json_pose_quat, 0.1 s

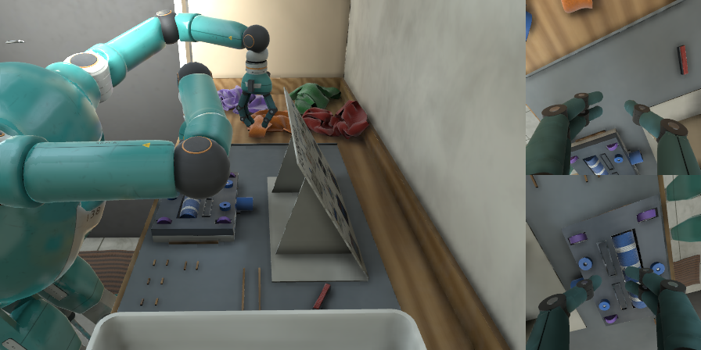R 369 57 115, 0 0 -100, -97 26 0, 32, tips 0 -25 145, 12 24 147, -12 24 147. L 497 360 134, 0 -1 -100, 89 -45 1, 30, tips 0 24 145, 12 -23 146, -12 -22 146. Base. Camera 490 -807 606, 2 87 -49, 100 -2 0
{"right": {"position": [0.369, 0.057, 0.115], "rotation": [0.000, 0.608, -0.794, 0.002], "gripper": 0.032, "thumb": [0.000, -0.025, 0.145], "index": [0.012, 0.024, 0.147], "middle": [-0.012, 0.024, 0.147]}, "left": {"position": [0.497, 0.360, 0.134], "rotation": [0.004, 0.852, 0.524, -0.001], "gripper": 0.030, "thumb": [0.000, 0.024, 0.145], "index": [0.012, -0.023, 0.146], "middle": [-0.012, -0.022, 0.146]}, "base": [0.000, 0.000, 0.000]}

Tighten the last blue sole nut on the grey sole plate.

{"right": {"position": [0.385, 0.050, 0.114], "rotation": [0.000, 0.749, -0.662, 0.003], "middle": [-0.012, 0.023, 0.147]}, "left": {"thumb": [0.000, 0.023, 0.145]}}
